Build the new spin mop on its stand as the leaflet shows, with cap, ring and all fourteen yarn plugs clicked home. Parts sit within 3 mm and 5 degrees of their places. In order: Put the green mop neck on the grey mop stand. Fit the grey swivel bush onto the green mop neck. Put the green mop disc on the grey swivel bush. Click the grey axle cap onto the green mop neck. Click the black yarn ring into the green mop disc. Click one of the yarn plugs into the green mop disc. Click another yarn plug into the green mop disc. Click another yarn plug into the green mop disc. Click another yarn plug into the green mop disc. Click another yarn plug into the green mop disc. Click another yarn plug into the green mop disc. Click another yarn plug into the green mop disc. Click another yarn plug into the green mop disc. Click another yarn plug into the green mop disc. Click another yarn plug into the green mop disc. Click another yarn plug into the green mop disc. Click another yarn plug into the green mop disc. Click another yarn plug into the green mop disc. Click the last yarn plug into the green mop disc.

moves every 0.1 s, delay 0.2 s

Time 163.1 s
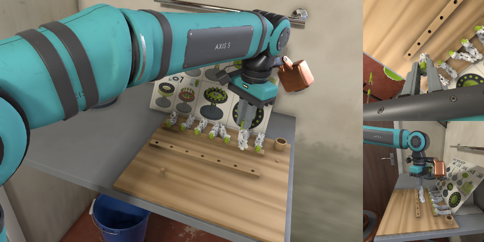C534 R543599396500600500447500585013

R435495545500525501500
R434496545501525501500
R434496546501525500500
R434496546501525500500
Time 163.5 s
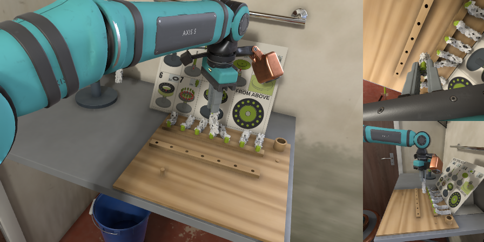C534 R524597410500600499471501596013

R434496546500525500500
R434496546500525501500
R434496545500525501500
R435496545500525501500
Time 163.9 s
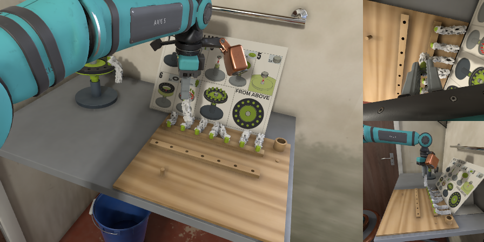C534 R505596424501600500497500600013

R435496545500525501500
R435496546500525500500
R435497546500524500500
R435496546501524500500
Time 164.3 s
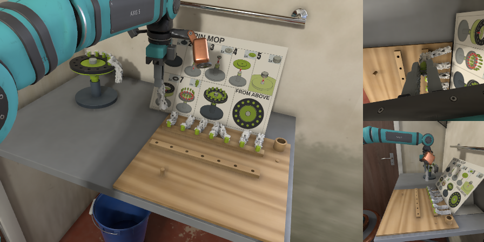C534 R486595438500600499523500597013

R436496545501523501500
R440497541501519501500
R445498537500515501500
R451498533500510501500
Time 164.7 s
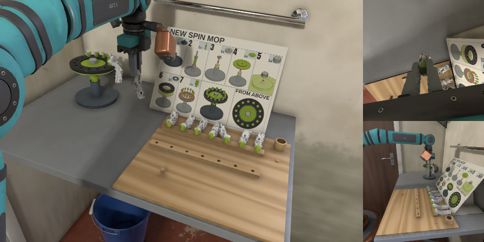C534 R466595453501600500547500588013

R456498530500507501500
R459498528
R461498527
R465499523501501500500
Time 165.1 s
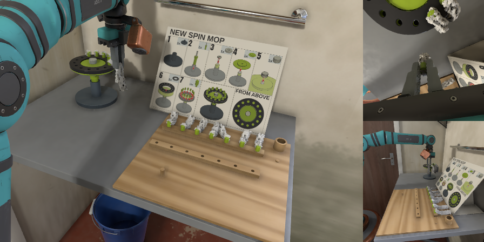C534 R452594463500600499556500583013

R471499519
R481499512
hold
hold
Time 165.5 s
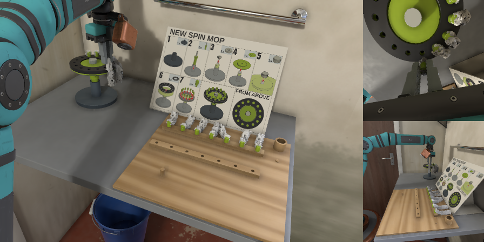C534 R441594471500600500558500582013

hold
hold
hold
hold
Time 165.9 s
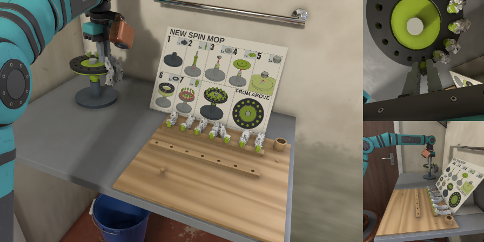C534 R440594472500600500558500582013

R501499498
R502499498
hold
hold
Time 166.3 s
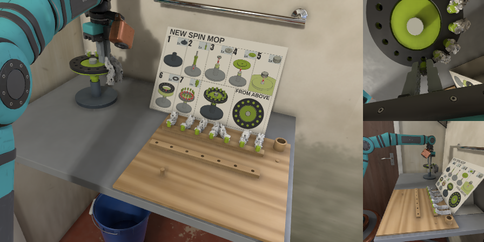C534 R440594472500600500558500582013

hold
hold
hold
hold
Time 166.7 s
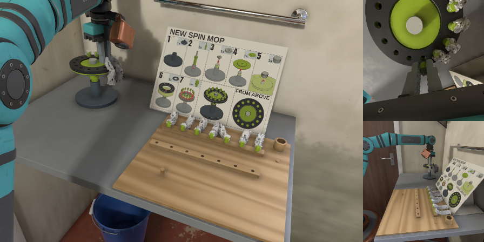C534 R440594472500600500558500582013

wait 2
R499501501501500502500
R497503502502500504500
R497506503
R498507501
R500509500
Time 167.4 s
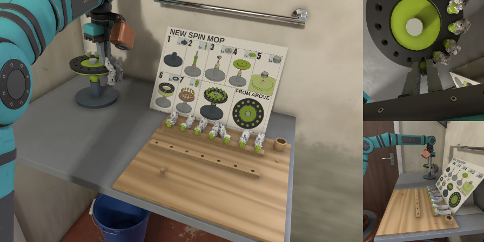C534 R439595472498600501558500582013

R500510499501500501500
R502510498502500502500
R502510498503500504500
R503510497503500504500
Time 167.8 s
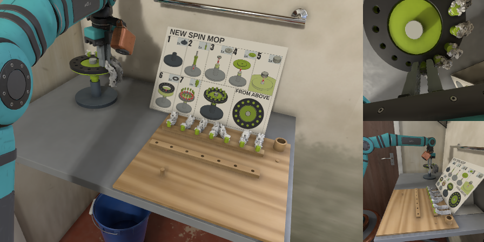C534 R439598473497600502558500582013

R503511497503500504500
R502511499
hold
hold
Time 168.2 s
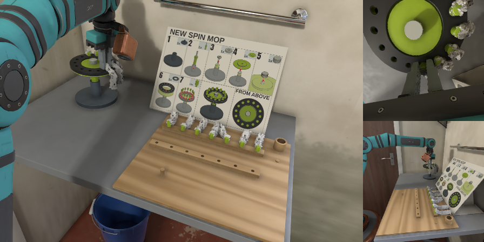C534 R440600472492600506557500582013

R501509500
hold
hold
hold
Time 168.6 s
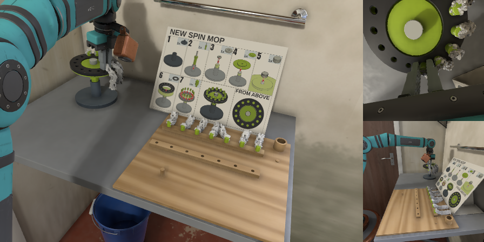C534 R440600472492599506557500582013

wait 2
R500503500498500498500
R500498502497498496500
R500495505497493495500
R501494507497487496500
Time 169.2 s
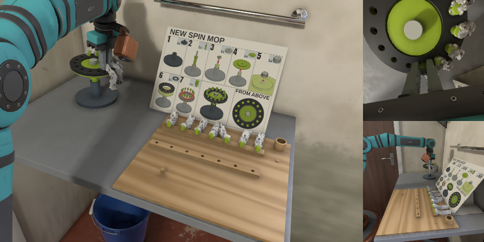C534 R440600472492600506557500582013

R503495509499482497500
R504496510499478498500
R505497510500477499500
R504498510501477500500
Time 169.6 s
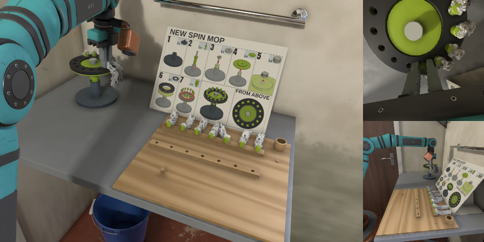C534 R440599474496600502546501589013

R503497508501481500500
R503498507501485500500
R502498504
R501498502500495500510
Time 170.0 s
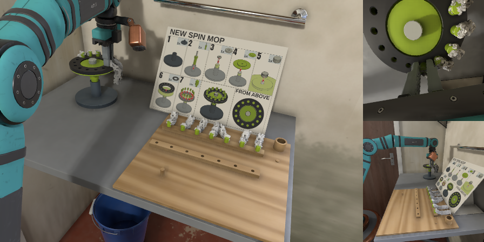C534 R441599478496600501525500597013

R501498500500498501504
R500497499
R501490499
R503482497500499500500
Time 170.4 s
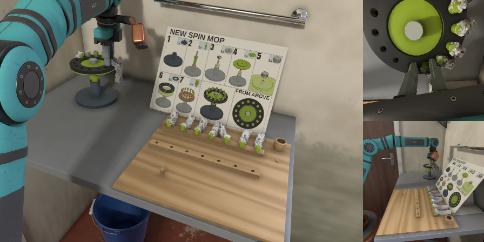C534 R441599479496600500519500598017

R513475490500495499500
R526474481500490498500
R541481469500485497500
R552492460500481497500
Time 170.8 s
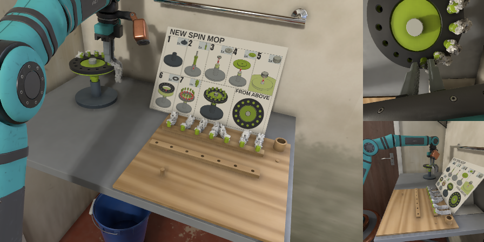C534 R443595478496600500517501599017

R556505453500478497500
R557514450500476498500
R554520448501476498500
R552524447500476499504
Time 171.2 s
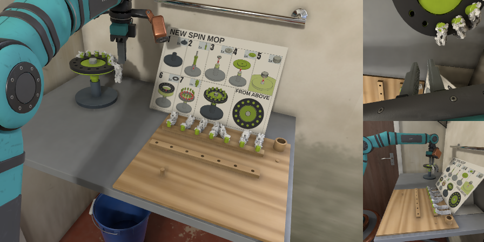C534 R457593466499600500497500600017

R551526446500476499500
R551526446500477500500
R551527446500477500500
R549527448500477500505
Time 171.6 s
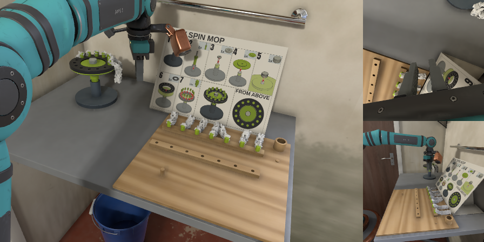C534 R473600451500600500472500596021

R544532453500479499500
R537537461500483499504
R525537473500488499500
R514532484
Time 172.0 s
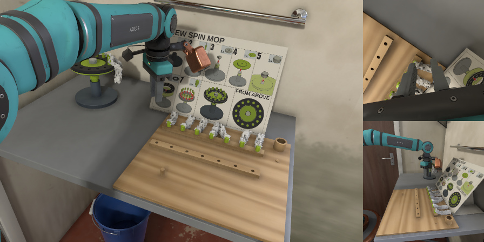C534 R488609436499600500451500587030

R506521492
hold
hold
hold
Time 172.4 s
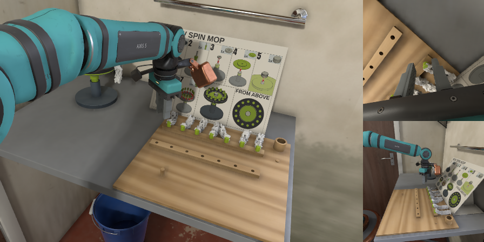C534 R492619430500600500444500583030

hold
hold
hold
R498499500
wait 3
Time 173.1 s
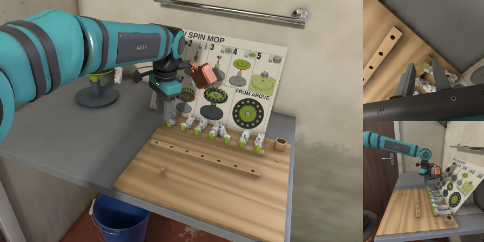C534 R493619430500600500444500583030

R499499499
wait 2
R499505499
R499511500
R500521500
R501527501500500500495
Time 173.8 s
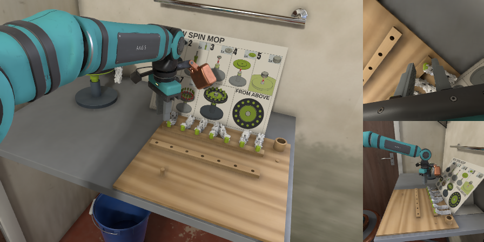C534 R492620430500600500444500583030

R505526503
R509520506500500500494
R513512508
R514505509
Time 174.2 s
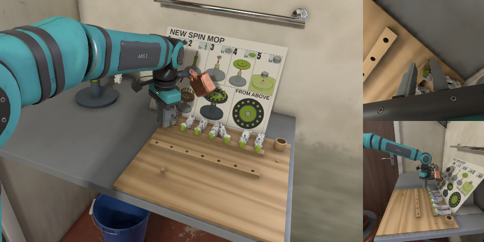C534 R493627431500600499444500583020

hold
hold
R502499501
hold
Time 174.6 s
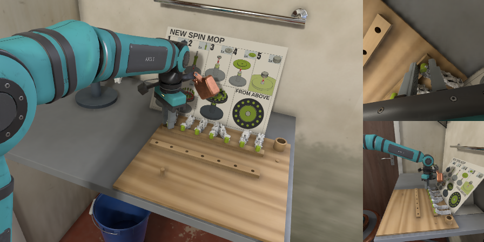C534 R497630434500600499444500583020

R500499500501500500480
hold
hold
hold
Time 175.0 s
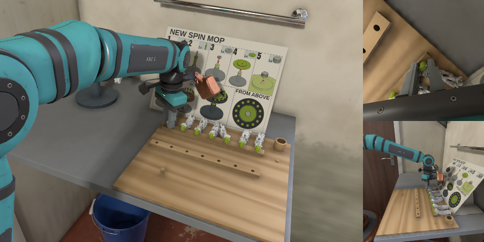C534 R497630434500600500444500583013

R499494499
R499486499
R499473499500504500500
R499460499500509500500
R499451500500516500500
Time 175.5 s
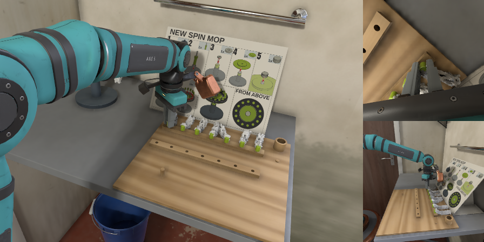C534 R497629434500600500444500583013

R499446500500521500500
R496447501499524500500
R492451504499526500500
R486457508499526500500
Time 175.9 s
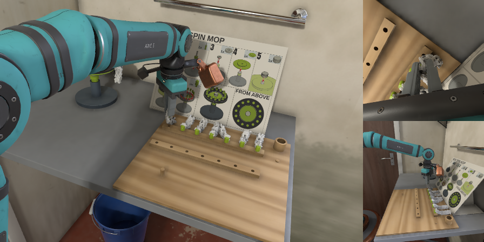C534 R497616434500600500455500589013

R479465512500527500500
R473472516500527500500
R467478519500527500500
R462483523500526500500
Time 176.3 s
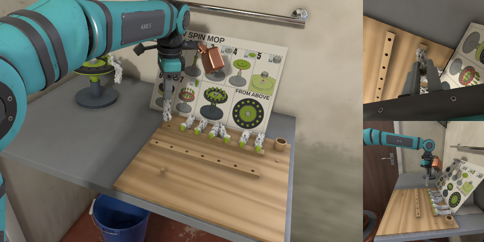C534 R494603436500600500481500598013

R458488525500526500500
R455491527500526500500
R453493528500527500500
R452494529500527501500
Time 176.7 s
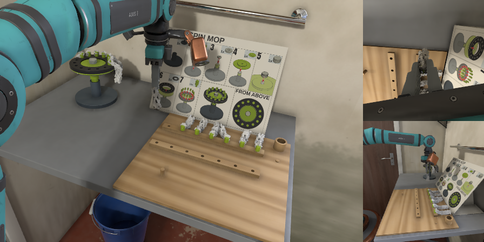C534 R484597443500600500509500600013

R449494530500527501500
R449494531500525501500
R449495531500521500500
R452496530500517500500
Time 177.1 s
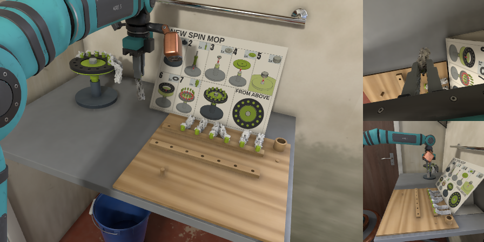C534 R470596452500600500536500593013

R454497528500512500500
R457498527501508501500
R459498527
R463498525501502501500
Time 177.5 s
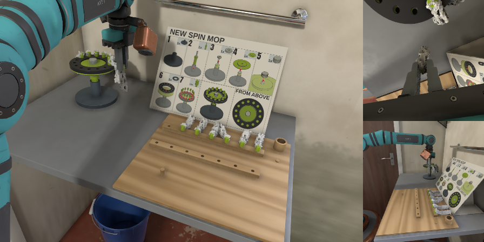C534 R455595461501600499554500584013

R468499521
R476498515
hold
hold
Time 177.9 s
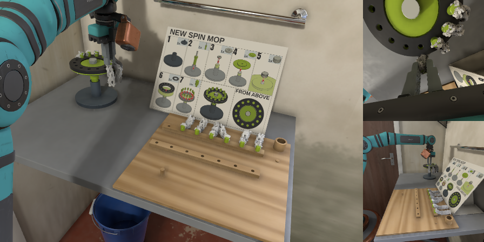C534 R443594469500600500557500582013

hold
hold
R500499499
hold
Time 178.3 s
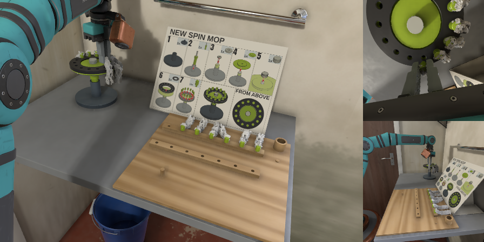C534 R440594472500600500558500582013

hold
hold
R501499499
hold
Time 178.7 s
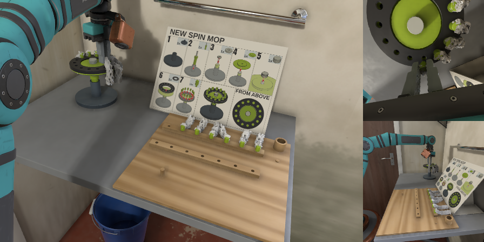C534 R440594472500600500558500582013

hold
R501498499
hold
R500500500
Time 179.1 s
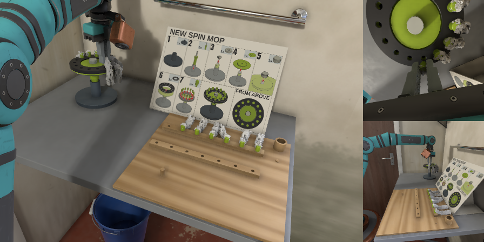C534 R440595472500600500558500582013

R499503502501500502500
R498506503
R498507502
R499508501501500501500
